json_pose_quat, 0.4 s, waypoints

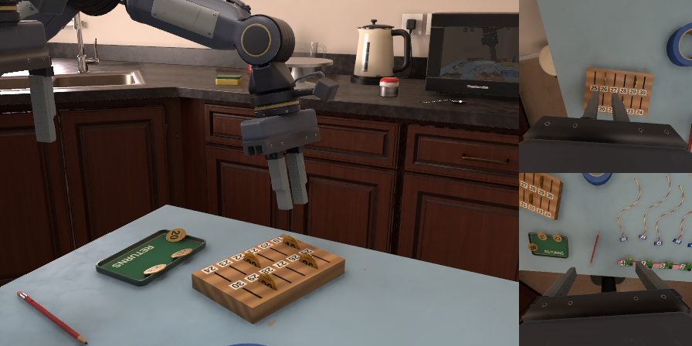R 446 -14 248, 0 0 -100, 0 -100 0, 110. L 678 260 119, 22 -11 -97, -43 -90 1, 22. Camera 872 -418 381, -32 90 -30, 94 34 -1
{"right": {"position": [0.446, -0.014, 0.248], "rotation": [0.001, 1.000, 0.000, -0.001], "gripper": 0.110}, "left": {"position": [0.678, 0.260, 0.119], "rotation": [0.030, 0.968, -0.218, 0.119], "gripper": 0.022}}

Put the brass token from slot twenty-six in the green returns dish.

{"right": {"position": [0.445, -0.014, 0.248]}, "left": {"position": [0.692, 0.250, 0.097], "rotation": [0.029, 0.967, -0.220, 0.123]}}
